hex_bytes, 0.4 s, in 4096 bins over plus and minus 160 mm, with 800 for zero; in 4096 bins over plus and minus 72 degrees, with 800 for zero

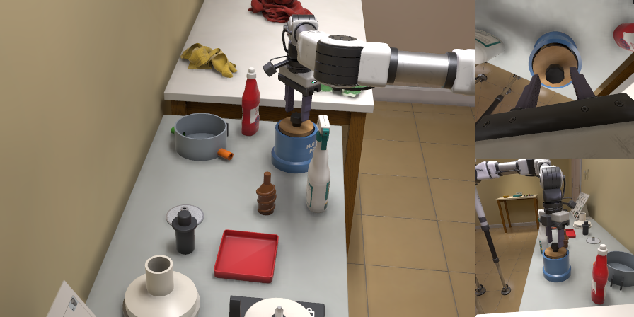R 161 839 1517, 0 100 -1, -58 1 81, 52. Base. Camera 989, 1 54 84, 100 -1 0

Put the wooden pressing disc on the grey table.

7F27F891380080080087D800800800
